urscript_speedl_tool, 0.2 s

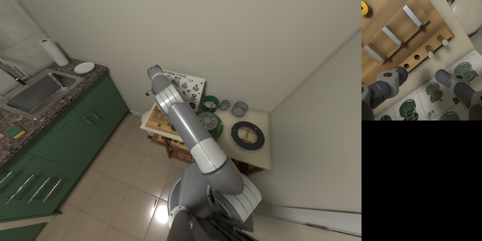R -165 759 677, -2 100 5, -49 -5 87, 40, tips 0 -33 176, 30 122 160, 0 30 178, -30 125 156. Base. Camera 1709, 0 84 54, 100 0 0

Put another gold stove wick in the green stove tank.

speedl(in_tool([0.048, 0.068, 0.094, 0.01, -0.01, 0.06]), a=5)
rq_move(188)
set_thumb([0.000, 0.000, 0.000])
set_index([0.000, 0.000, 0.000])
set_middle([0.000, 0.000, 0.000])
set_ring([0.000, 0.000, 0.000])
set_base([0.000, 0.000, 0.00])
